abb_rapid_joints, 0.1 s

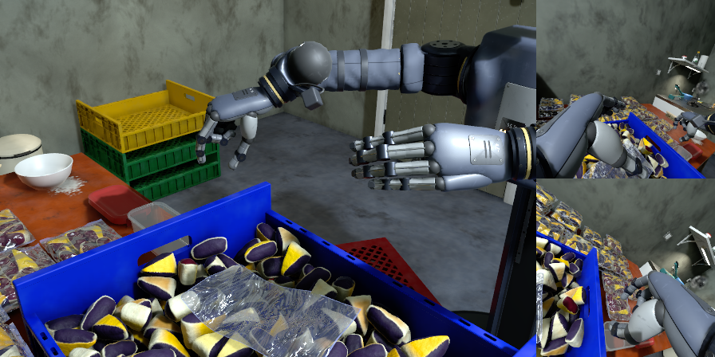R joints 85 49 -69 106 34 -98 68, 624 -299 976, 25 -23 -94, 85 -41 33, 20, tips 21 19 125, 21 74 126, 5 35 74, -9 33 67, -19 35 61. L joints 52 18 -16 105 -118 66 -134, 587 29 1074, 7 -88 -47, -92 13 -37, 96, tips 15 12 123, 21 -106 124, 4 -106 125, -13 -107 122, -28 -104 102. Torso joints 544. Camera 1107 398 1352, -58 -68 -44, -75 66 -1
T_ROB_R: MoveAbsJ [85.2,48.6,-69.1,105.9,34.3,-98.1,68.1], vmax, fine, tool0;
T_ROB_R: g_MoveTo 20.3;
T_ROB_R: Set_thumb [20.8,19.1,124.7];
T_ROB_R: Set_index [20.9,73.7,125.7];
T_ROB_R: Set_middle [5.3,35.2,74.3];
T_ROB_R: Set_ring [-8.9,32.5,67.0];
T_ROB_R: Set_little [-19.4,34.6,60.8];
T_ROB_L: MoveAbsJ [51.6,17.7,-15.9,105.4,-117.9,66.5,-134.5], vmax, fine, tool0;
T_ROB_L: g_MoveTo 96.0;
T_ROB_L: Set_thumb [15.0,12.0,123.1];
T_ROB_L: Set_index [21.1,-105.6,124.2];
T_ROB_L: Set_middle [4.0,-106.2,125.3];
T_ROB_L: Set_ring [-12.6,-106.9,121.5];
T_ROB_L: Set_little [-28.2,-104.4,102.2];
Set_torso [544.0];

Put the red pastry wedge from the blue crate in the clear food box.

T_ROB_R: MoveAbsJ [86.1,41.9,-70.4,95.5,34.9,-97.9,64.1], vmax, fine, tool0;
T_ROB_R: g_MoveTo 19.8;
T_ROB_R: Set_thumb [20.9,19.2,124.7];
T_ROB_R: Set_index [20.9,73.6,125.6];
T_ROB_R: Set_middle [5.3,34.6,74.7];
T_ROB_R: Set_ring [-9.1,32.5,67.2];
T_ROB_R: Set_little [-18.5,34.8,60.5];
